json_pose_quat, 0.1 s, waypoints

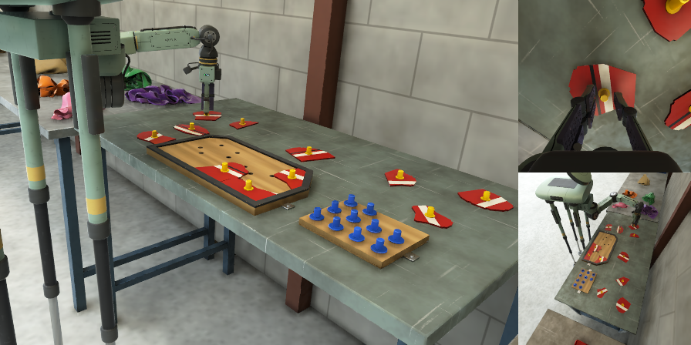R 721 103 37, -1 0 -100, -77 -63 0, 30. Base. Camera -447 -1044 446, 74 56 -37, 62 -78 6
{"arm": {"position": [0.721, 0.103, 0.037], "rotation": [0.000, 0.904, -0.428, -0.005], "gripper": 0.030}, "base": [0.000, 0.000, 0.000]}

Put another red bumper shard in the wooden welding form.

{"arm": {"position": [0.721, 0.103, 0.025], "rotation": [0.000, 0.904, -0.428, -0.004], "gripper": 0.000}}
